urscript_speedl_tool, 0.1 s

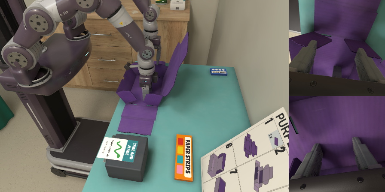R -9 584 681, 0 100 0, 19 0 98, 60. L 2 507 842, -7 99 -8, 98 6 -19, 76. Base. Camera 599, -3 66 75, 100 4 0

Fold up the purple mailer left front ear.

speedl(in_tool([0.000, 0.000, 0.000, 0.00, 0.00, 0.00]), a=5) # right
rq_move(91) # right
speedl(in_tool([0.009, 0.005, 0.012, 0.06, -0.02, 0.00]), a=5) # left
rq_move(94) # left
set_base([0.000, 0.000, 0.00])
